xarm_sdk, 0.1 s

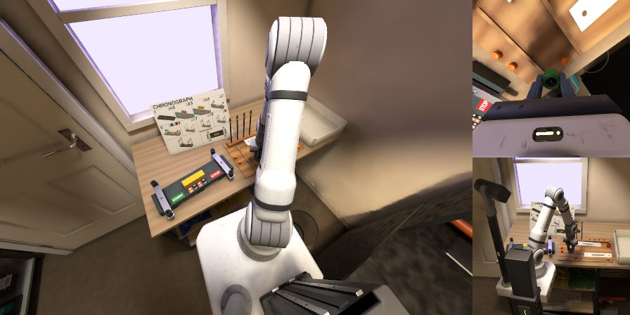R 401 -187 92, 0 0 -100, -49 -87 0, 33. Base. Head -23 54. Camera -9 121 776, 54 -23 -81, -39 -92 0
arm.set_servo_cartesian([400.9, -186.8, 92.1, 179.9, 0.0, -29.5])
arm.set_gripper_position(254)
base.move(0.0, 0.0, 0.0)
head.move(-22.9, 53.8)

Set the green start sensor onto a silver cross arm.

arm.set_servo_cartesian([400.0, -163.7, 96.9, 180.3, 0.0, -20.0])
arm.set_gripper_position(1)
base.move(0.2, 0.0, 0.0)
